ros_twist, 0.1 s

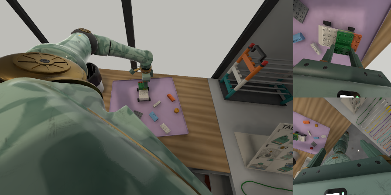R 391 -130 521, 0 0 -100, 0 -100 0, 110. L 423 426 110, -2 1 -100, 61 79 -1, 46. Base. Head 47 56. Camera 89 52 686, 38 41 -83, 73 -68 0

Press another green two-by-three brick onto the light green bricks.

right_twist: {linear: {x: 0.000, y: 0.000, z: 0.000}, angular: {x: 0.00, y: 0.00, z: 0.00}}
right_gripper: {position: 0.110}
left_twist: {linear: {x: 0.002, y: 0.008, z: -0.025}, angular: {x: 0.00, y: 0.00, z: 0.00}}
left_gripper: {position: 0.035}
cmd_vel: {linear: {x: 0.000, y: 0.000}, angular: {z: 0.00}}
head: {pan: 0.00, tilt: 0.00}
